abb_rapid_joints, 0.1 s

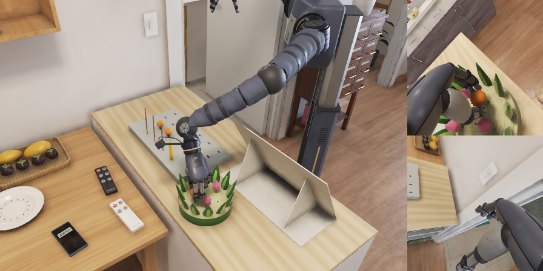R joints 145 56 -112 136 92 -78 78, 403 -181 455, 0 0 -100, 100 0 0, 96, tips 15 -12 123, 21 106 124, 4 106 125, -13 107 122, -28 104 102. L joints 80 59 -117 53 73 -74 123, 479 661 99, 1 -1 -100, 47 -88 2, 27, tips 15 -25 125, 24 -67 125, 7 -68 126, -10 -41 62, -21 -40 56. Torso joints 821. Base. Camera 412 1485 959, 4 -80 -60, -100 -6 2
T_ROB_R: MoveAbsJ [145.1,55.8,-112.4,135.7,91.9,-77.7,77.7], vmax, fine, tool0;
T_ROB_R: g_MoveTo 96.0;
T_ROB_R: Set_thumb [14.9,-12.0,123.1];
T_ROB_R: Set_index [21.1,105.7,124.2];
T_ROB_R: Set_middle [3.9,106.2,125.3];
T_ROB_R: Set_ring [-12.5,106.7,121.6];
T_ROB_R: Set_little [-28.2,104.4,102.2];
T_ROB_L: MoveAbsJ [80.2,59.2,-117.1,53.3,73.3,-74.5,122.6], vmax, fine, tool0;
T_ROB_L: g_MoveTo 26.9;
T_ROB_L: Set_thumb [15.0,-25.4,124.5];
T_ROB_L: Set_index [23.6,-67.0,125.3];
T_ROB_L: Set_middle [6.7,-67.6,125.5];
T_ROB_L: Set_ring [-9.5,-41.0,61.9];
T_ROB_L: Set_little [-21.3,-40.1,56.2];
Set_torso [821.1];
Set_base [0.0,0.0,0.0];

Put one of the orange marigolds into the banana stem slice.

T_ROB_L: MoveAbsJ [79.8,59.1,-117.0,53.1,73.2,-74.2,122.7], vmax, fine, tool0;
T_ROB_L: g_MoveTo 12.5;
T_ROB_L: Set_thumb [15.9,-30.8,123.7];
T_ROB_L: Set_index [24.0,-65.6,125.6];
T_ROB_L: Set_middle [6.6,-64.7,124.7];
T_ROB_L: Set_ring [-9.6,-41.2,62.5];
T_ROB_L: Set_little [-21.1,-40.1,56.2];
